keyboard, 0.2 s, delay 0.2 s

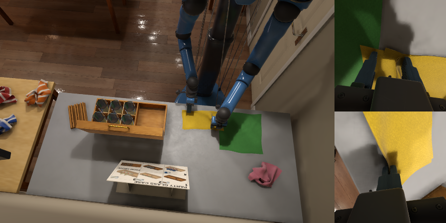R 148 1415 604, -5 87 -49, -9 -49 -87, 2. L 327 1419 488, 0 100 0, -99 0 10, 48. Base. Camera 2255, 0 92 39, 100 0 0

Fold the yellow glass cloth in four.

R> z24 L> x1
